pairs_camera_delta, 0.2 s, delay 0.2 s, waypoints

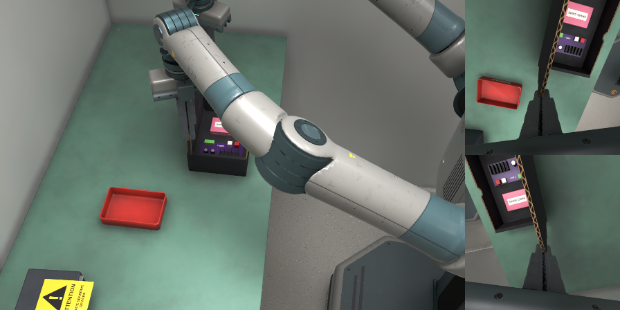R -62 -260 1286, 6 52 85, -87 -39 30, 2. L -97 -49 1120, 3 72 69, 97 -19 16, 2. Base. Camera 1029, 0 -62 -79

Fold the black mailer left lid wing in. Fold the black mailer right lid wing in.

R: position x=+10 y=+31 z=-25 rotation rx=+0.1 ry=+24.4 rz=+30.1 grip=+2 | L: position x=+20 y=+5 z=-7 rotation rx=-0.1 ry=-24.3 rz=-30.7 grip=+2 | base forward=+0 left=+0 turn_left=+0.0
